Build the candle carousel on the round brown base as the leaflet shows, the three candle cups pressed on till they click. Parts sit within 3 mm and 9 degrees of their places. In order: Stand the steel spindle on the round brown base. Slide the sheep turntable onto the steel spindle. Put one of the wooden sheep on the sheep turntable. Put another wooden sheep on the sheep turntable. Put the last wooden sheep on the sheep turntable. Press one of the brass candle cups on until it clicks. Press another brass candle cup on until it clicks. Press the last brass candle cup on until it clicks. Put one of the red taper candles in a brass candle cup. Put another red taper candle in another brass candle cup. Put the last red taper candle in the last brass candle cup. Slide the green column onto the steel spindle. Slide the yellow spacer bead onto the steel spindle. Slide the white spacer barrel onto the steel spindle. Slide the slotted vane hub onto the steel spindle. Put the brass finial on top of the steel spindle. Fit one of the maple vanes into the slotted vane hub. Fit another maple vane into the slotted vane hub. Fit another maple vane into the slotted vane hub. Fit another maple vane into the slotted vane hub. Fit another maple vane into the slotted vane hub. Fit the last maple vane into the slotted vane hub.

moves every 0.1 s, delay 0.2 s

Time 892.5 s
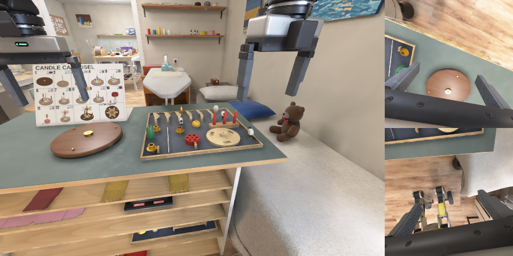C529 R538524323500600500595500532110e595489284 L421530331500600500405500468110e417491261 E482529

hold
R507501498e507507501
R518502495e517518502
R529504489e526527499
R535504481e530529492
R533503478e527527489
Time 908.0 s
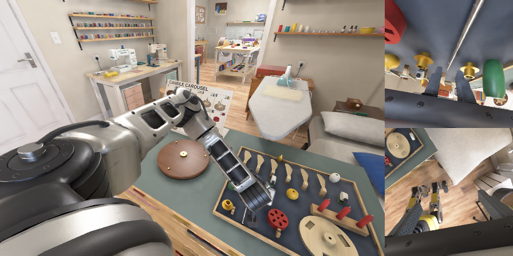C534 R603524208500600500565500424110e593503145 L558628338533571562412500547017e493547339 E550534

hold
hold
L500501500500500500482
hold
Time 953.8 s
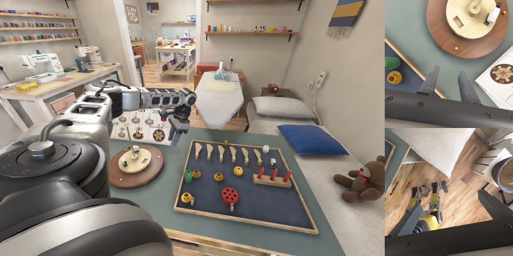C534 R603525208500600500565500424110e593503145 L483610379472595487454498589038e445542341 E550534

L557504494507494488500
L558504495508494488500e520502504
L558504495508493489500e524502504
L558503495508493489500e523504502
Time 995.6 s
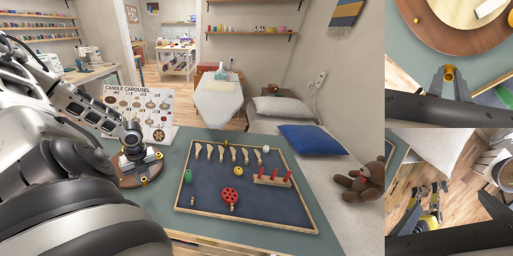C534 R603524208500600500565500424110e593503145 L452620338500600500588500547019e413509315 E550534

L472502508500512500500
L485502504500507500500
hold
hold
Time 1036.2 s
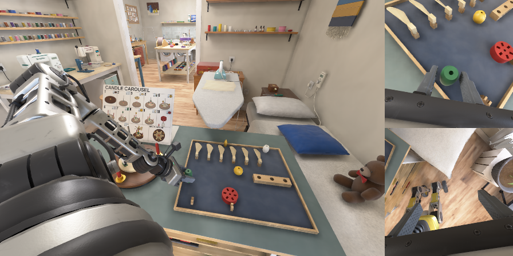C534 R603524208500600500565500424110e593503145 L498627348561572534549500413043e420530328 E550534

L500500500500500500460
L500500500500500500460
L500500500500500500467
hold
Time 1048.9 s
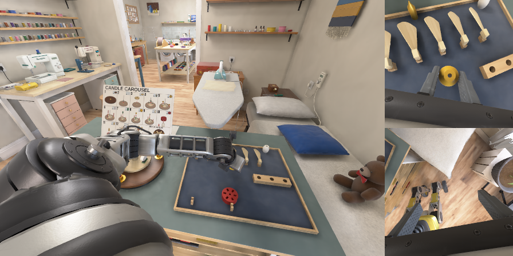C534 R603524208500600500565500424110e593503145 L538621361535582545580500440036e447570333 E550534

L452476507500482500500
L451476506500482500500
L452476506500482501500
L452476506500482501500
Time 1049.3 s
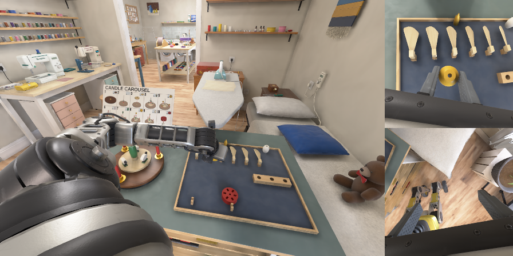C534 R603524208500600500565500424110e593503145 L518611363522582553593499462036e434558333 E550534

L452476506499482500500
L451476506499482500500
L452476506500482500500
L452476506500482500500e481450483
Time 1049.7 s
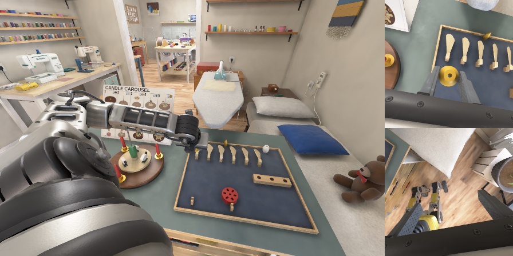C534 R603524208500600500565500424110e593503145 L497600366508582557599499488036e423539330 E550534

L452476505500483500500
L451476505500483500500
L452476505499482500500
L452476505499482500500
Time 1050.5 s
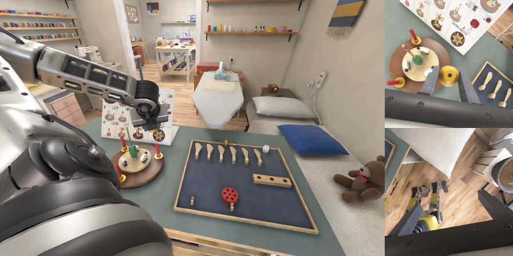C534 R603524208500600500565500424110e593503145 L456580369479582553592498539036e411504308 E550534

L483491502500493501500
L494497501
hold
hold
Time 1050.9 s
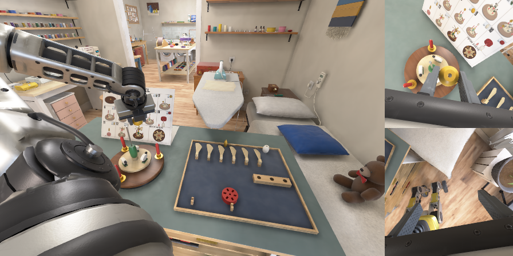C534 R603524208500600500565500424110e593503145 L447575370473582550587499549036e410500303 E550534

L489501500
L478502500
L472502500
L474502500
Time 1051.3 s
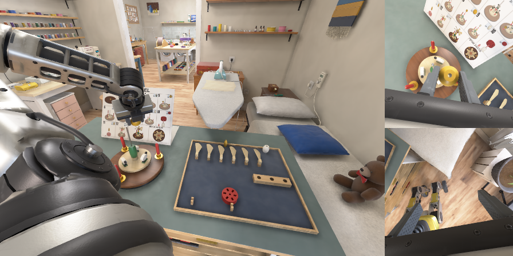C534 R603524208500600500565500424110e593503145 L443576370473582550587499549036e409499300 E550534

L484503500500500501500
L495505500
L500506500
L500506500
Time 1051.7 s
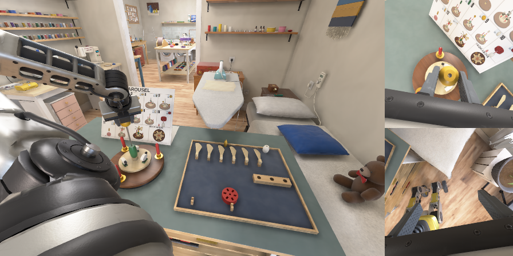C534 R603524208500600500565500424110e593503145 L436577370472582550587500549036e408498296 E550534

hold
hold
hold
L498507501
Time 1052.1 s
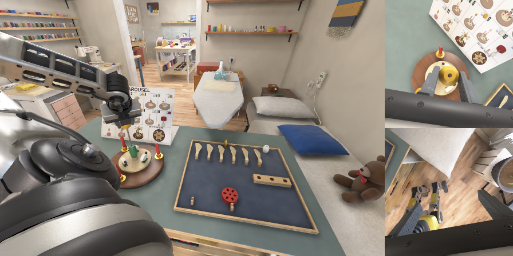C534 R603524208500600500565500424110e593503145 L436579370472582550587500549036e408498296 E550534

L497515502
L497525501
L499532501
L500536500
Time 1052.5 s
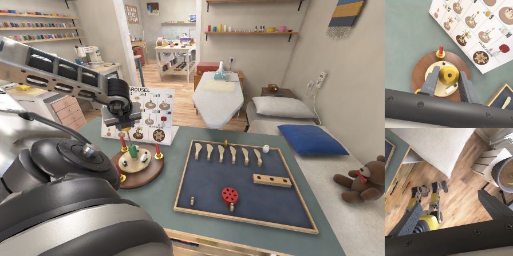C534 R603524208500600500565500424110e593503145 L435585370472582550587500549036e408500299 E550534

L500536500
L500530499
L500522499
L500511500
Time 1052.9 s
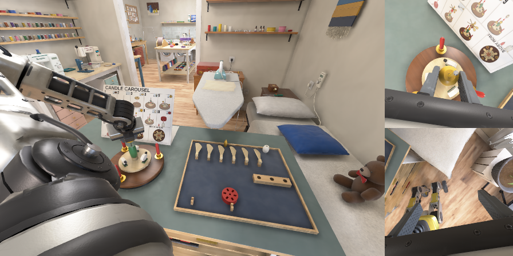C534 R603524208500600500565500424110e593503145 L435600370472582550587500549036e408508307 E550534

L500503500
hold
L500500500
L500500500500500500514
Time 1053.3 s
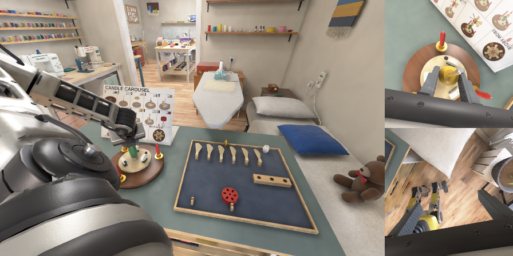C534 R603524208500600500565500424110e593503145 L435602370472582550587500549036e409509308 E550534

hold
hold
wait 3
L506496490
L512492480
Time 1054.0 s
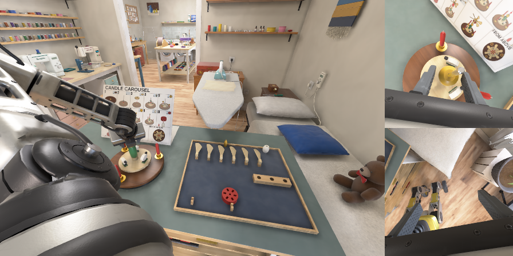C534 R603524208500600500565500424110e593503145 L435602370472582550587500549050e409509308 E550534

L519491479500502500500
L525492485500503500503
L537496500501506500500
L547499514501509501500
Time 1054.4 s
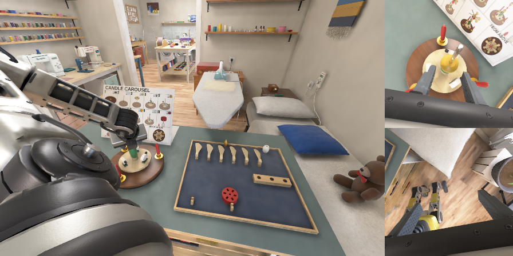C534 R603524208500600500565500424110e593503145 L441599363473582551588500547050e408508307 E550534

L551501520501510501500
L551500521502511501500
L551499521502511500500
L552500520502511500500
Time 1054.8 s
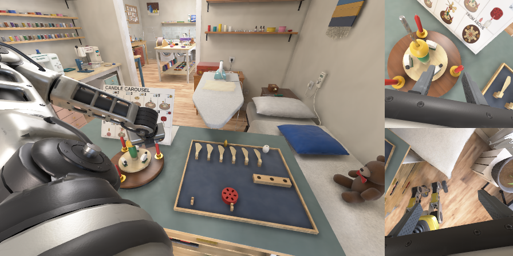C534 R603524208500600500565500424110e593503145 L458599368478581555593500538053e411517316 E550534

L552500520502511500500
L552500521503511500500
L552499521503511500500
L552499520502511500500
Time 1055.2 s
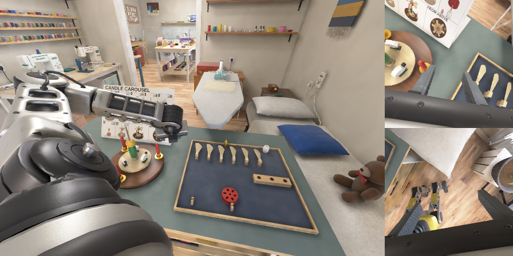C534 R603524208500600500565500424110e593503145 L483598378488579560598500520053e423538330 E550534

L552499520502511500500
L551500519502510500500
L552500520503510500500
L552499520503511500500e539515509
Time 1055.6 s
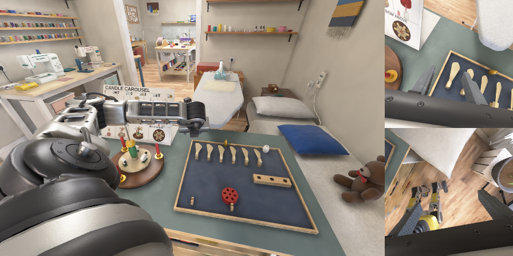C534 R603524208500600500565500424110e593503145 L505598387497577563600500504053e438552337 E550534

L552499520503511499500
L552499520502511499500
L552500519502511499500
L552499520503511499500
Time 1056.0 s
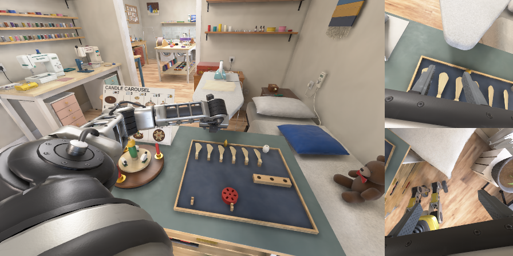C534 R603524208500600500565500424110e593503145 L527598396507575566599500489053e456558340 E550534

L551500520503511499500
L550500519502511499500
L543499516502509499500
L533499513502507499500
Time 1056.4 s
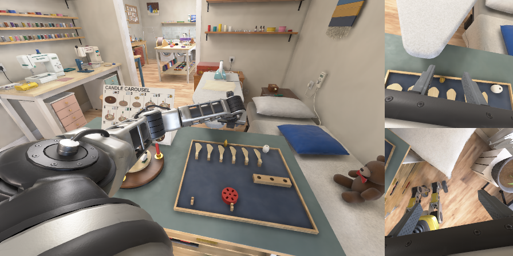C534 R603524208500600500565500424110e593503145 L550598405518573565596500473053e476560340 E550534

L518499508
L506500503501502499500
hold
hold
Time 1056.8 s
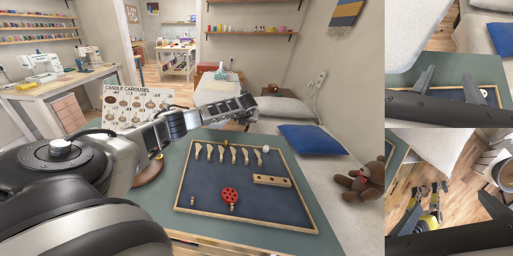C534 R603524208500600500565500424110e593503145 L561598409524572565594500465053e485559338 E550534

B500500499
B500500489
B500500472
R500500499 L501499499 B500500455
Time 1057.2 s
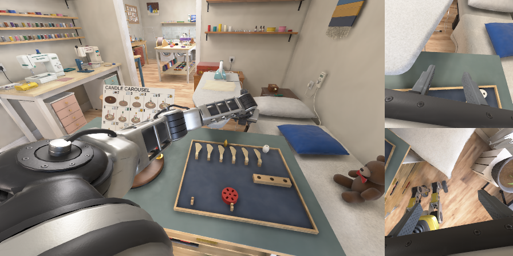C534 R603524208500600500565500424110e592503144 L561598409525572565593500464053e485559339 E550534

L502499499 B500500448
R500500499 B500500453
B500500467
hold
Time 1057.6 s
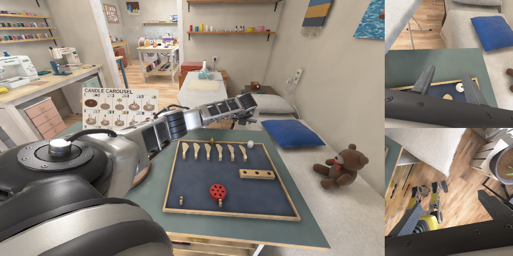C534 R603524208500600500565500424110e592503144 L562598409525572565593500464053e487559339 E550534

R500500501 L498500501
hold
R500500501
hold
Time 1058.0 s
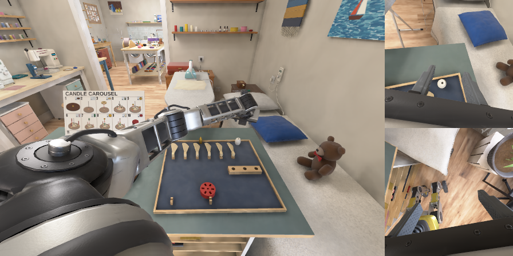C534 R603524208500600500565500424110e593503145 L561598409525572565593500464053e484559338 E550534

hold
L500502500
L501512500
L501525500
L501538499
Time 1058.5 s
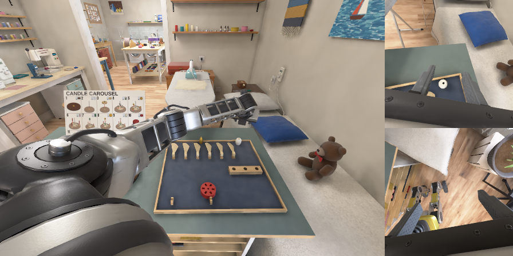C534 R603524208500600500565500424110e593503145 L561598409525572565593500464053e485559338 E550534

L500543500
L500540499
L500531500
L500517500
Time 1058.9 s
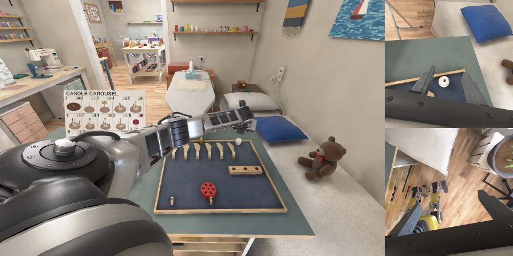C534 R603524208500600500565500424110e593503145 L562615409525572565593500464053e488565335 E550534

L500506500
hold
hold
L500510500500500501488
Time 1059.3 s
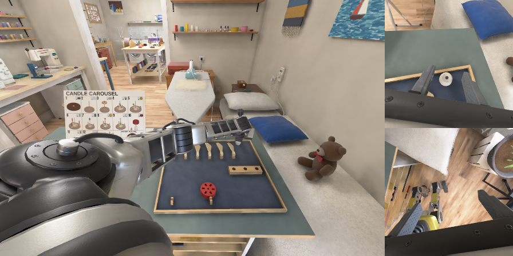C534 R603524208500600500565500424110e593503145 L562621409525572565593500464053e490567334 E550534

L499520500e509501496
L500522500500500500500e510501496
L500516501
L500509500
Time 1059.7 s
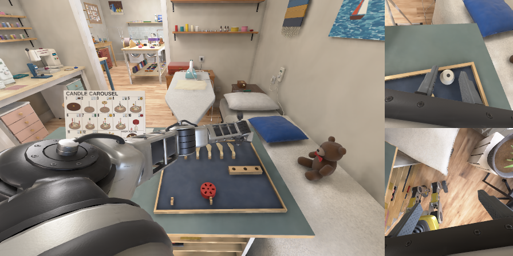C534 R603524208500600500565500424110e593503145 L562627409524572565593500464041e492567332 E550534

hold
hold
L500500500500500500460
L500500500500500500460
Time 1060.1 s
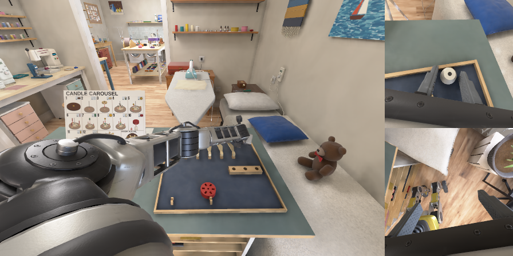C534 R603524208500600500565500424110e593503145 L562630409525572565593500464041e494568331 E550534

L500500500500500500472
hold
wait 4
L497485499500499500500
L492471498500497500500
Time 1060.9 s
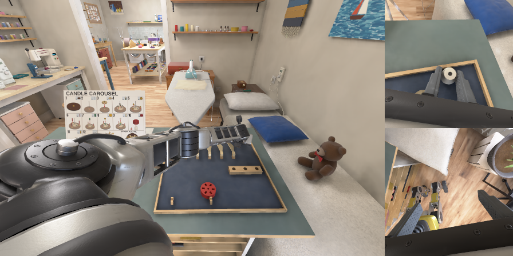C534 R603524208500600500565500424110e593503145 L562630409525572565593500464027e494568331 E550534

L478466494500493500500
L463470489500488500500
L452474486500485500500
L449477485499484500500
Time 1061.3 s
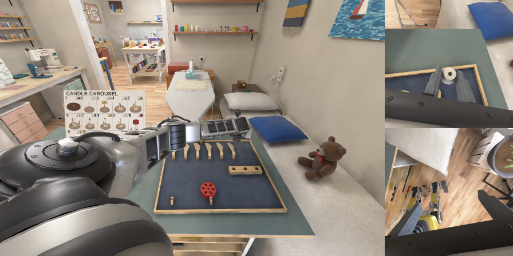C534 R603524208500600500565500424110e593503145 L553617406518572567597500474027e479565337 E550534

L448479484499484500500
L448480484500483500500
L447483484500483501500
L447484484499483501500
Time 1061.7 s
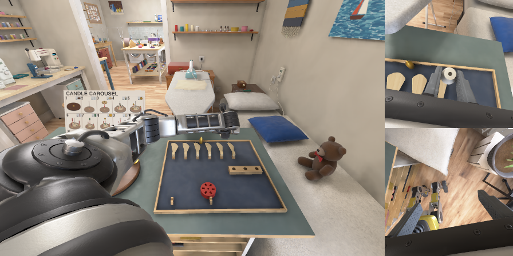C534 R603524208500600500565500424110e593503145 L531607399502571570600500497027e461562339 E550534

L446485483499482500500
L445487483500482500500
L445488482500482500500
L446487482499482500500
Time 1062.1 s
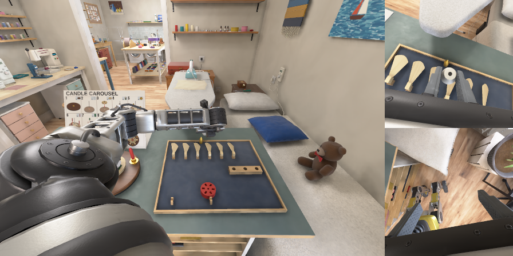C534 R603524208500600500565500424110e593503145 L508601392485572568598500522027e446556338 E550534

L446486482499483500500
L446486482499483501500
L446485482499482501500
L447484482500482500500
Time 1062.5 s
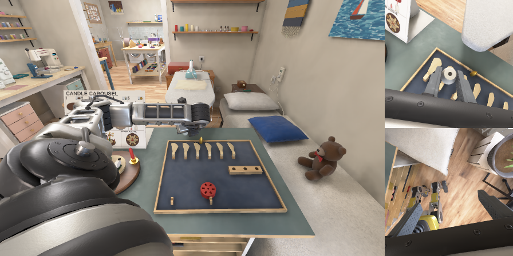C534 R603524208500600500565500424110e593503145 L485595384469572562589500545027e432547335 E550534

L447484482500483500500
L447484481499483500500
L447483481499482500500
L447483481499482500500e477467475
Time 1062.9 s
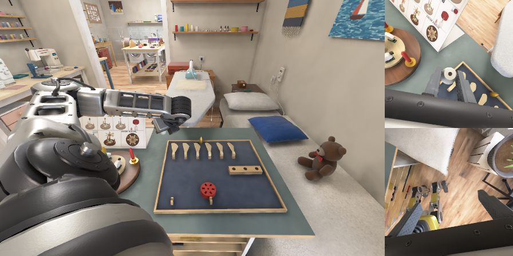C534 R603524208500600500565500424110e593503145 L465589376456572554577500564027e423537330 E550534

L448484481500483500500
L448484481500483500500
L448483481499483500500
L450483482499483500500
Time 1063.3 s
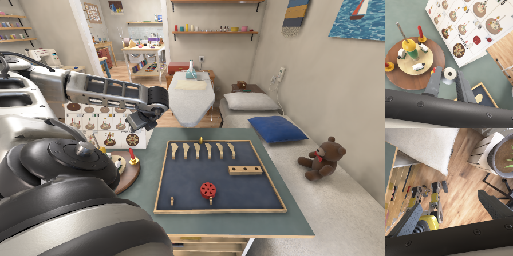C534 R603525208500600500565500424110e593503145 L440581367442572539556500583027e410518315 E550534

L457486484500486501500
L467489487500489501500
L482493493500494500500
L494498498
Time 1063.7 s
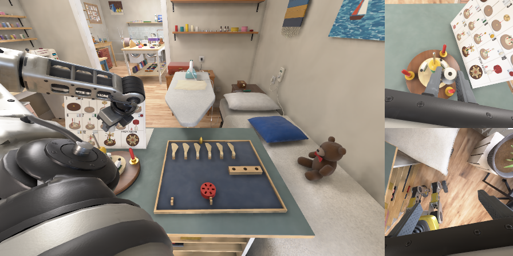C534 R603525208500600500565500424110e593503145 L422575360435572526537500593027e405509303 E550534

hold
hold
L489501498
L478502497
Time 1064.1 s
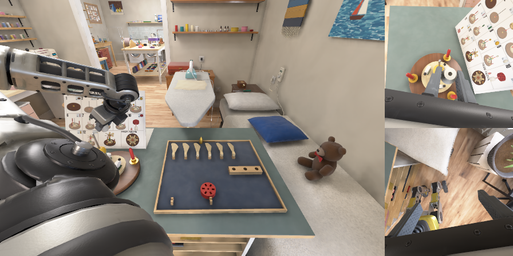C534 R603525208500600500565500424110e593503145 L420574359435572525536500593027e405508301 E550534

L474502496
L477502496499500499500
L486503498
L495505499
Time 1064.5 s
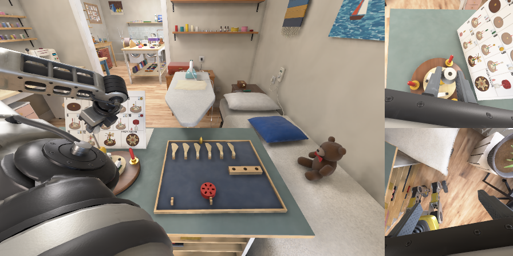C534 R603525208500600500565500424110e593503145 L410575357436572524536500593027e403505294 E550534

L499506500
L500506500
hold
hold
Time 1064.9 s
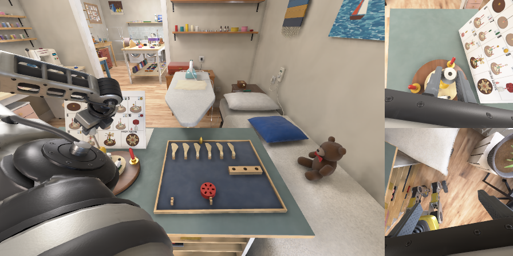C534 R603525208500600500565500424110e593503145 L409577357436573524536501593027e403505294 E550534

hold
hold
L500510500
L500521500
L500529501
